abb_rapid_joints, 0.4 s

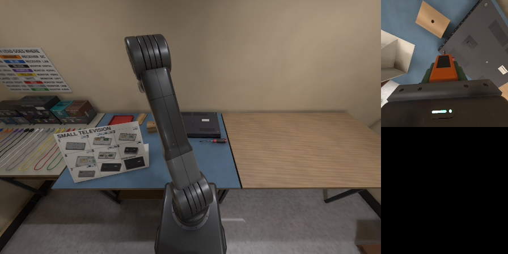R joints -27 42 77 0 61 -19, 576 186 207, 1 0 -100, 71 -70 1, 42. Torso joints 513. Base. Head 0 45. Camera -89 1 757, 71 0 -71, 0 -100 0
MoveAbsJ [-26.6,41.9,76.6,-0.1,60.9,-18.5], vmax, fine, tool0;
g_MoveTo 41.9;
Set_torso [512.7];
Set_base [0.0,0.0,0.0];
Set_head [0.1,45.0];

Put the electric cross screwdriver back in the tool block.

MoveAbsJ [-26.6,42.6,77.0,0.1,60.2,-18.6], vmax, fine, tool0;
g_MoveTo 31.9;
